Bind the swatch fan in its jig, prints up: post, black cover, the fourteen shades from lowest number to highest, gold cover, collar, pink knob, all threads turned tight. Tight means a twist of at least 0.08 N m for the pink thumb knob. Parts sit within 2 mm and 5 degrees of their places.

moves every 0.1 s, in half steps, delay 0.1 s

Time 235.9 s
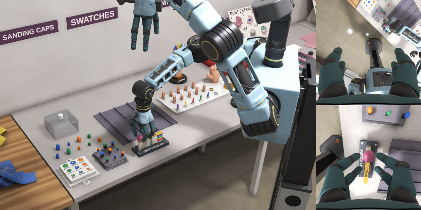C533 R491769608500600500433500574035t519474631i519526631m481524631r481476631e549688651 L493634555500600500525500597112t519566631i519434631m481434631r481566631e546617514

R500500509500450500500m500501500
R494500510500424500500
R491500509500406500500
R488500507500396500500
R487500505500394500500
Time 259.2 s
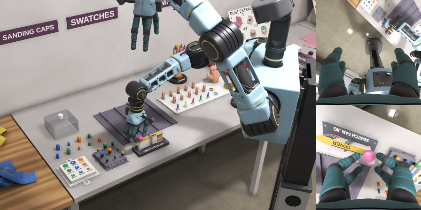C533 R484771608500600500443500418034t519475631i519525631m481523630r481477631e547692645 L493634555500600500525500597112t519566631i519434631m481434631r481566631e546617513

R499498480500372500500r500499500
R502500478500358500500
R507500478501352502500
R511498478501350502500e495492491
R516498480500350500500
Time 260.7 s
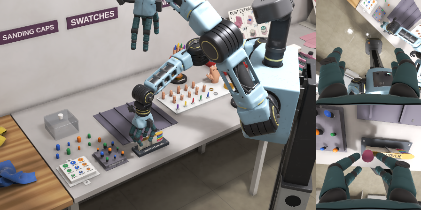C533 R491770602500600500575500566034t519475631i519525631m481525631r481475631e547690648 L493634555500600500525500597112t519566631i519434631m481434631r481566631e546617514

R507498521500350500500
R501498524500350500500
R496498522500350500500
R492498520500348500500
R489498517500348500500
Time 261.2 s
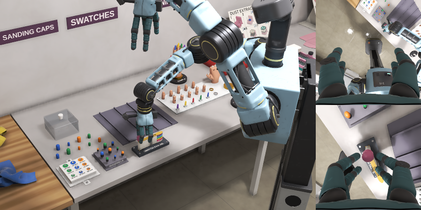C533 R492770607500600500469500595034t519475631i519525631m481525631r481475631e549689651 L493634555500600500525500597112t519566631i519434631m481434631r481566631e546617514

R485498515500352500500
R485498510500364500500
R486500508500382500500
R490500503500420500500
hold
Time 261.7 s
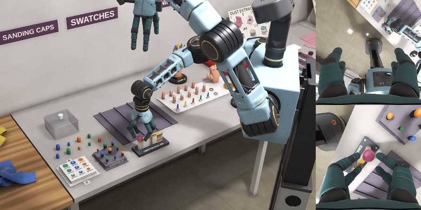C533 R489770610500600500406500533034t519475631i519525631m481525631r481475631e549689651 L493634555500600500525500597112t519566631i519434631m481434631r481566631e546617514

R500498500500484500500
hold
hold
hold
Rt500505500i500495500m500495500r500504500
hold
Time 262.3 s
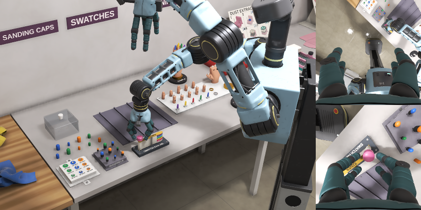C533 R488770610500600500400500507034t519475631i519525631m481525631r481475631e548689650 L493634555500600500525500597112t519566631i519434631m481434631r481566631e546617514

Rt500505500i500495500m500495500r500504500
Rt500505500i500495500m500495500r500504500
Rt500505500i500495500m500495500r500504500
Rt499500500i500499500r500504500
Rt500505498i500492497m500493497r500506498
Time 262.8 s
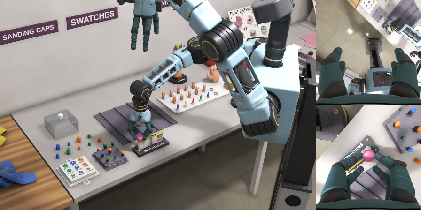C533 R488770610500600500400500507022t519482631i519520632m481517631r481481631e548689650 L493634555500600500525500597112t519566631i519434631m481434631r481566631e546617514

Rt500514494i500477490m500480491r500520492
R506500499500518500500t500522490i500467482m500471483r500529484
R510498497500548500500t500520491i500469484m500478487r500523487
R515498494500586500500t500519492i500471486m500485492r500515492e502496504
R520498491500616500500t500517493i500473487m500487493r500513493e499496503
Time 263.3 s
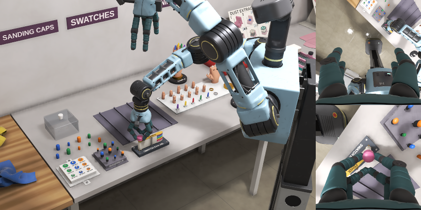C533 R489771610500600500402500522018t518483630i519518630m481504626r481494626e549689650 L493634555500600500525500597112t519566631i519434631m481434631r481566631e546617514

R520498487500636500500i500474488m500488494r500512494e502494504
R518498483500646500500t500516494i500475489m500489495r500511495
R515498481500650500500t500515494i500476490m500490495r500510495
R511500478500652500500
R508500477500652500500t500514495i500477491m500491496r500509496
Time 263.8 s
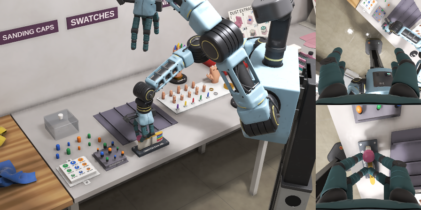C533 R492771608500600500452500588018t518483630i519518631m481505627r481493627e549688651 L493634555500600500525500597112t519566631i519434631m481434631r481566631e546616513

R503500476500652500500i500478491m500492496
R497498477500650500500t500513495r500508496
R491498480500650500500i499479491m500493496
R488498482500650500500t500512496i499480492m500493497r500507497
R485498485500652500500i499480492m500494497
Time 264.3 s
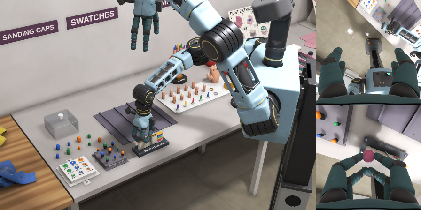C533 R491771603501600500562500578019t518483630i519518631m481505627r481493627e548690648 L493634555500600500525500597112t519566631i519434631m481434631r481566631e546617513

R483498489500652500500i499480492r500506497
R481498494501652502500i499481492
R479498500501650502500t501511496m500495497
R480498504500650500500i499482493m500495498r500505498e494502480
R481498508500650500500i499482493e491500480
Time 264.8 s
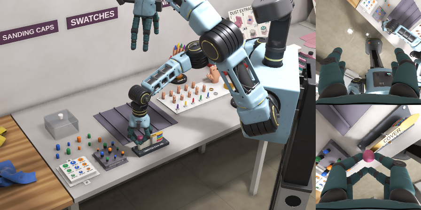C533 R487771601500600500599500483019t519483630i519518631m481505627r481493627e546691644 L493634555500600500525500597112t519566631i519434631m481434631r481566631e546616513

R482498514500652500500
R486498516500652500500
R490498519500650500500
R496498522500650500500t500511497i499482493m500496498
R501498522502650499500i499482493r500505498
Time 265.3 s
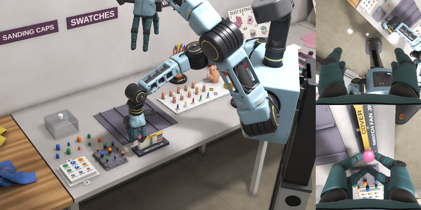C533 R483771604500600499533499406019t519483630i519518631m481505627r481493628e546691642 L493634555500600500525500597112t519566631i519434631m481434631r481566631e546617513

R505498522502644499500i499483494
R506498520500630500500t500510496i499483494m500497498r500504498
R508498514500600500500t500509497i499485495m500498499r500502499
R506498508500560500500t500508497i499486495m500499499r500501499
Ri499486495
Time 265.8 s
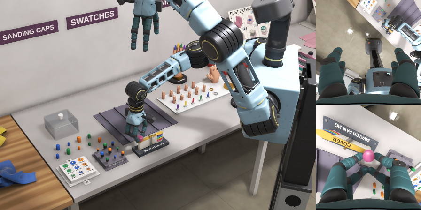C533 R484771608500600500447500415019t519483631i519518631m481506627r481492628e547692645 L493634555500600500525500597112t519566631i519434631m481434631r481566631e546617513

Rm500499500
hold
Rt500509497i499484494m500497499r500503499
Rt500507498i500488496m500498499r500502499
Rt500502500i500496499m500499500r500501500
Rt500499500i500501500m500501500r500499500
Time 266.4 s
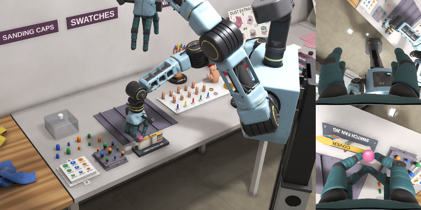C533 R484771608500600500441500419019t519483631i519518631m481506627r481492627e547692645 L493634555500600500525500597112t519566631i519434631m481434631r481566631e546617513

Rt500497500i500503500m500504500r500497500
Rt500495499i500505499m500506500r500495500
Rt500492500i500507500m500513502r500488502
Rt500495500i500504500m500514503r500488503
Rm500512503r500489503
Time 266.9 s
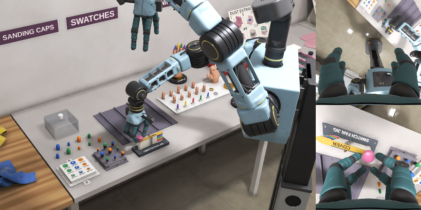C533 R484771608500600500441500419033t519476631i519525631m481514629r481484629e547692645 L493634555500600500525500597112t519566631i519434631m481434631r481566631e546617513

R502498499500496500500
R500498496500466500500m500504501r500496501
R497498490500432500500
R498500483500394500500m500502500
R500500479500370500500r500499500
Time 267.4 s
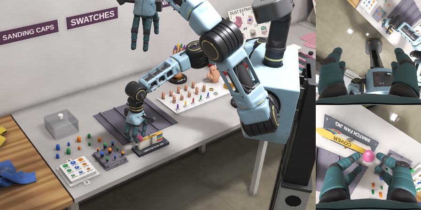C533 R483771608500600500460500408034t519475631i519525631m481524631r481476631e547692645 L493634555500600500525500597112t519566631i519434631m481434631r481566631e546617513

R503498476498354501500
R507498478498348501500
R511498478498346501500
R516498480501346502500
R521498484501346502500
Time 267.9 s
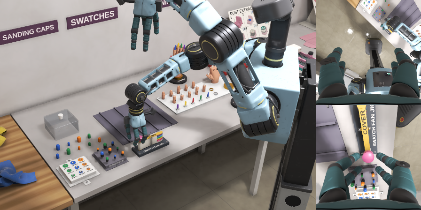C533 R484771603500600499558499418034t519475631i519525631m481525631r481475631e546692642 L493634555500600500525500597112t519566631i519434631m481434631r481566631e546617513

R523498488500346500500
R524498494500346500500
R524498499500346500500
R525498505500346500500
R525500509500346500500
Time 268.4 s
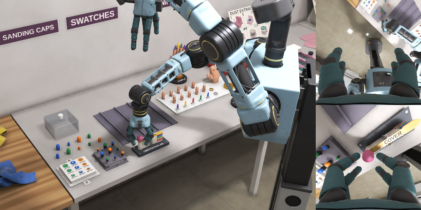C533 R488771601500600500599500513034t519475631i519525631m481525631r481475631e546691644 L493634555500600500525500597112t519566631i519434631m481434631r481566631e546617513

R523500513500346500500
R520500516500348500500
R514498518500360500500
R511498517500380500500
R507498512500418500500
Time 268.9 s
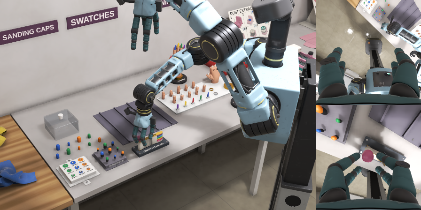C533 R492771604500600500538500593034t519475631i519525631m481525631r481475631e548690649 L493634555500600500525500597112t519566631i519434631m481434631r481566631e546617513

hold
hold
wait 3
R502500499
R502502499
hold
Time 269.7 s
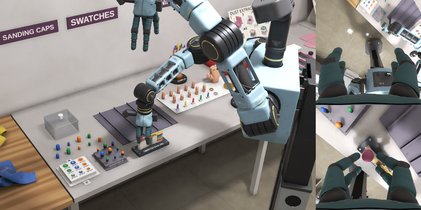C533 R492771605500600500512500599034t519475631i519525631m481525631r481475631e549689650 L493634555500600500525500597112t519566631i519434631m481434631r481566631e546617513

hold
hold
Rt500505500i500495500m500496500r500505500
hold
Rt500505500i500495500m500496500r500505500
Rt500505500i500495500m500496500r500505500
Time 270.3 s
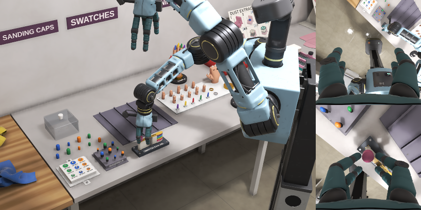C533 R492771605500600500512500599028t519478631i519522631m481523631r481478631e549690650 L493634555500600500525500597112t519566631i519434631m481434631r481566631e546617513

Rt500505500i500495500m500496500r500505500
Rt500499500i500499500m500496500r500505500
Rm500496500r500505500
Ri500500499m500496500r500505500
Rm500496500r500505500
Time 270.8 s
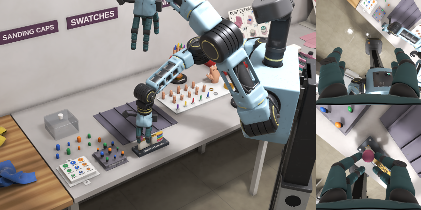C533 R492771605500600500512500599025t519479631i519520632m481517631r481485631e549690650 L493634555500600500525500597112t519566631i519434631m481434631r481566631e546617513

Rm500496500r500505500
Rm500496500r500505500
Rm500496500r500505500
Rm500501500r500505500
Rt500506498i500492498m500493497r500507497
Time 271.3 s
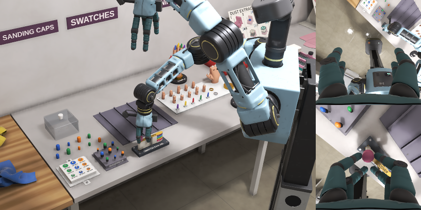C533 R492771605500600500512500599025t519479631i519520631m481512631r481492631e549690650 L493634555500600500525500597112t519566631i519434631m481434631r481566631e546617513

Rt500517493i500476490m500478488r500521487
Rt499526488i500463480m500466478r500531476
Rt499526487i500461476m500466476r500532474
Rt500525488m500467476
hold
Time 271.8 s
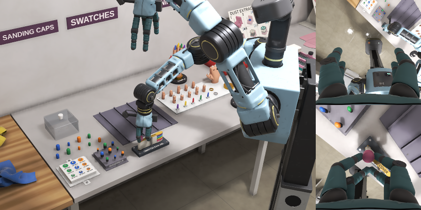C533 R492771605500600500512500599018t518483630i519517630m481507629r481497629e549690650 L493634555500600500525500597112t519566631i519434631m481434631r481566631e546617513

hold
hold
hold
R502498495500532500500
R499498489500566500500e492496486
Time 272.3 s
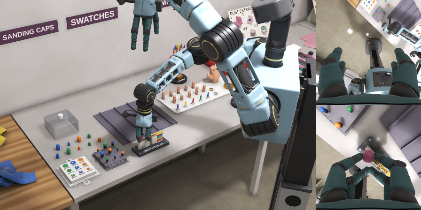C533 R492771605500600500512500599018t519483630i519517630m481507629r481498629e549690650 L493634555500600500525500597112t519566631i519434631m481434631r481566631e546617513

R496498484500602500500
R492498481500624500500
R488498482500636500500
R485498485500642500500
R483498489500644500500
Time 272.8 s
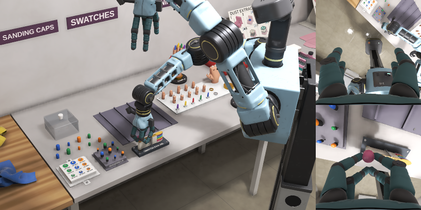C533 R491771603501600500571499571018t519483630i519517630m481507629r481498629e547690647 L493634555500600500525500597112t519566631i519434631m481434631r481566631e546617514

R481498494501644502500
R481498499501644502500
R480498501501642502500
R482498505500632500500
R486498508500614500500
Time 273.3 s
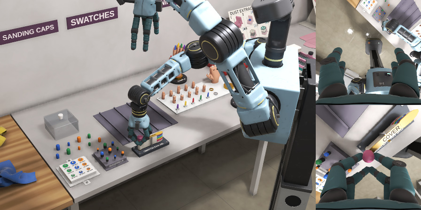C533 R487771601501600500599499487018t519483630i519517630m481507629r481498629e546691643 L493634555500600500525500597112t519566631i519434631m481434631r481566631e546617514

R492498506501576502500
R497498504501540502500
hold
Ri499462475
hold
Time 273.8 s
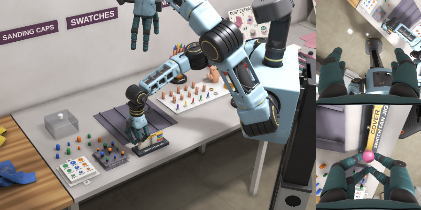C533 R484771602500600500573500432018t519483630i519517630m481507629r481498629e546692642 L493634555500600500525500597112t519566631i519434631m481434631r481566631e546617514

hold
Rt500513495i500479490m500482490r500518489
Rt500501500i500501500m500499500r500499500
Rt500498500i500502500m500502500r500498500
Rt500496500i500503500m500504500r500496500
Rt500492500i500507500m500513500r500487500
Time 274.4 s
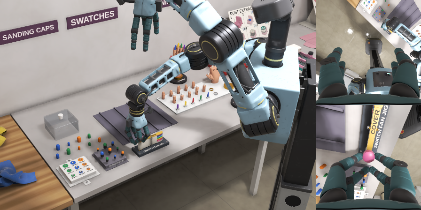C533 R484771602500600500573500432023t519481630i519520631m481509629r481495630e546692642 L493634555500600500525500597112t519566631i519434631m481434631r481566631e546617514

Rt500490501i500508500m500513501r500483501
Rt500495501i500504500m500512501r500484501
Rt500501501i500500501m500507501r500490501
hold
Rt500502500i500499500
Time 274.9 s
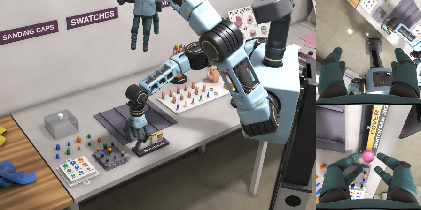C533 R484771602500600500573500432036t519474631i519526631m481523630r481477631e546692642 L493634555500600500525500597112t519566631i519434631m481434631r481566631e546617514

R504498500500490500500
R508496498500472500500r500499500
R508496498500466500500
R505496497500474500500
R504498498
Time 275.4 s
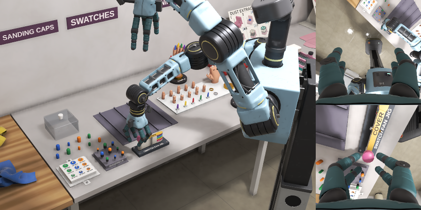C533 R485771602500600500581500442034t519475631i519525631m481524631r481476631e546691642 L493634555500600500525500597112t519566631i519434631m481434631r481566631e546617514

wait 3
R502500499
hold
R502502499
hold
hold
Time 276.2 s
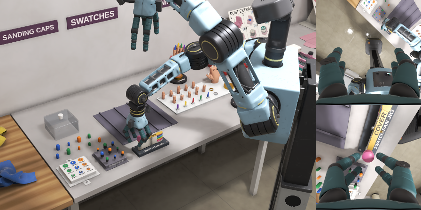C533 R485771602500600500583500445034t519475631i519525631m481524631r481475631e546692642 L493634555500600500525500597112t519566631i519434631m481434631r481566631e546617514

R503498501
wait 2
Rt500505500i500495500m500496500r500504500
hold
Rt500505500m500496500r500504500
Rt500505500i500495500m500496500r500504500
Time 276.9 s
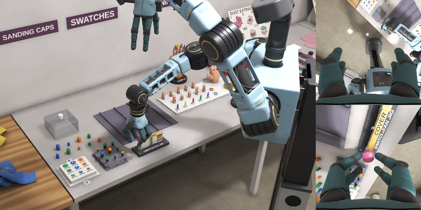C533 R485771602500600500583500445026t519479631i519521631m481521631r481478631e546692642 L493634555500600500525500597112t519566631i519434631m481434631r481566631e546617514

Rt500505500m500496500r500504500
Rt500499500i500501500m500496500r500504500
Rm500496501r500504501
Rm500496500r500504500
Rm500496500r500505500
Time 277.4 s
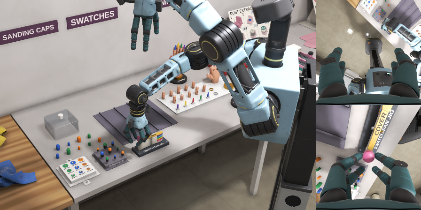C533 R485771602500600500583500445026t519480631i519521631m481516631r481484631e546692642 L493634555500600500525500597112t519566631i519434631m481434631r481566631e546617514

Rm500495500r500506500
Rm500495500r500505500
Rm500495500r500505500
Rm500495500r500505500
Rm500495500r500505500
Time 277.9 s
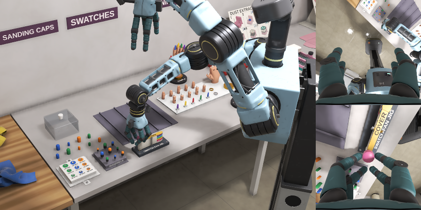C533 R485771602500600500583500445026t519479631i519521631m481509631r481491631e546692642 L493634555500600500525500597112t519566631i519434631m481434631r481566631e546617514

Rt500501500i500499500m500499500r500501500
Rt500512496i500483494m500485492r500515492
Rt500505500i500495500m500497500r500503500
Rt500503499i500494498m500494497r500506497
Rt500513494i500478491m500479488r500521488
Rt500523488i500464480m500466475r500534475
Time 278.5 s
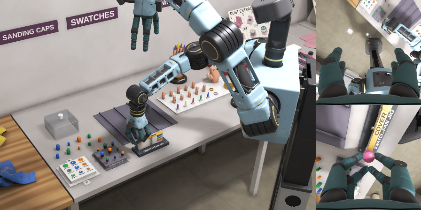C533 R485771602500600500583500445022t519482631i519520631m481506631r481494631e546692642 L493634555500600500525500597112t519566631i519434631m481434631r481566631e546617514

Rt500526486i500461476m500464471r500537470
Rt500522489i500464479m500467475r500534474
Rt500516494i500472486m500474483r500527482
Rt500509497i500481492m500482490r500519490
Rr500518490
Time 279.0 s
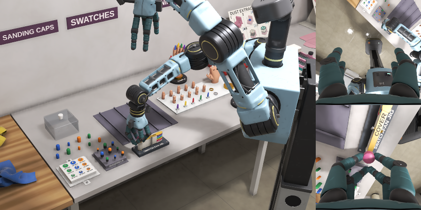C533 R485771602500600500583500445018t519484629i519518631m481505630r481495630e546692642 L493634555500600500525500597112t519566631i519434631m481434631r481566631e546617514

hold
hold
R503498501500506500500
R501498502500512500500
R501498502500520500500
R499498503500524500500
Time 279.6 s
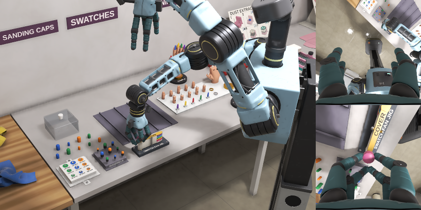C533 R485771602500600500582500443020t519483630i519518631m481505630r481495631e546692642 L493634555500600500525500597112t519566631i519434631m481434631r481566631e546617514

R499498503500528500500
R499498503500528500500
R499498503501528502500
R499498503501528502500
R499498503500528500500
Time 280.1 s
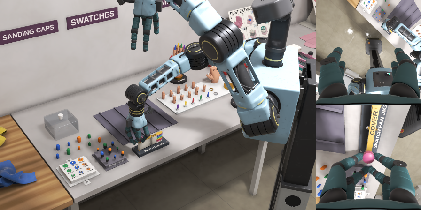C533 R484771602500600500570499429020t519483630i519518631m481505630r481495631e546692642 L493634555500600500525500597112t519566631i519434631m481434631r481566631e546617514

R499498503500530500500
R500498504500528500500
R500498504500528500500
R500498504500528500500
R500498504500530500500
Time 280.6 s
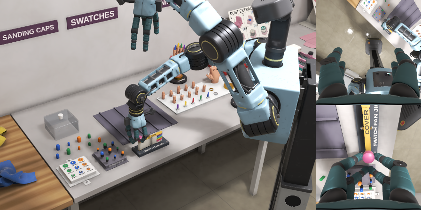C533 R484771603500600500554500416020t519483630i519518631m481505630r481495631e546692642 L493634555500600500525500597112t519566631i519434631m481434631r481566631e546617514

R500498504500530500500
R500498504500530500500t500513495i500477489m500478487r500522486
R500498504500528500500t500516494i500473487m500475484r500526483
R502498504501528502500t500519492i500470484m500471480r500529480
R502498504501526502500t500521490i500467481m500468477r500532476
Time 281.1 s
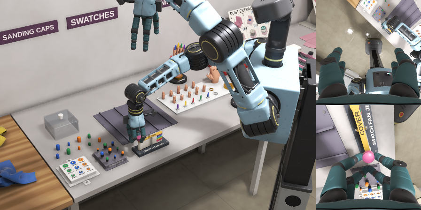C533 R483771604500600499536499407019t518483630i519518630m481505630r481495631e546692642 L493634555500600500525500597112t519566631i519434631m481434631r481566631e546617514

R502498504500522500500t501523489i500464478m500466473r500535473
R502498504500516500500t501525487i500462476m500464471r500536470
Rt501524488r500536471
hold
hold
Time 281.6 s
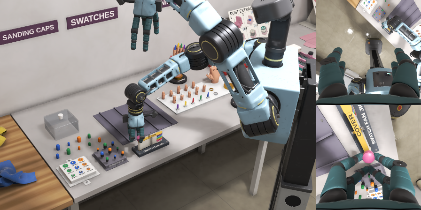C533 R483771605500600500523500403018t518484630i519517630m481505630r481495630e546692642 L493634555500600500525500597112t519566631i519434631m481434631r481566631e546617514

hold
Rt500513495i500479491m500480488r500521488
Rt500499500i500499500m500501500r500500499
Rt500498500i500502500m500502500r500498500
Rt500496500i500504500m500504500r500496500
Rt500491500i500509500m500514500r500486500
Rt500490501i500510500m500517500r500483500
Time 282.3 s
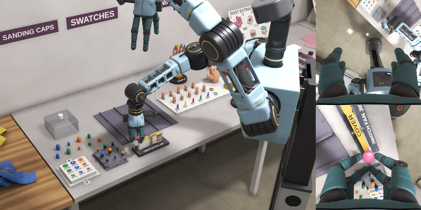C533 R483771605500600500522500402025t518480630i519521631m481509631r481492631e546692642 L493634555500600500525500597112t519566631i519434631m481434631r481566631e546617514

Rt500495501i500505500
Rt500501501i500499500m500508500
hold
Rr500498500
R503498496500484500500
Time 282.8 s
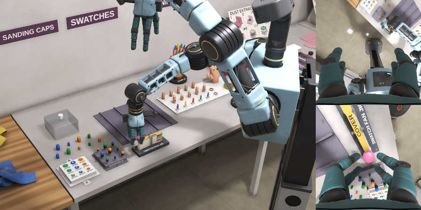C533 R483771605500600500522500402035t518475631i519526631m481524631r481476631e546692642 L493634555500600500525500597112t519566631i519434631m481434631r481566631e546617514

R505496493500456500500
R507496492500446500500
R506496494500460500500
hold
hold
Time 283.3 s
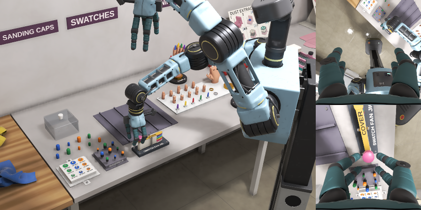C533 R484771604500600500545500411034t518475631i519525631m481525631r481475631e546692642 L493634555500600500525500597112t519566631i519434631m481434631r481566631e546617514

R502498499
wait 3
R502500499
R502502499
hold
hold
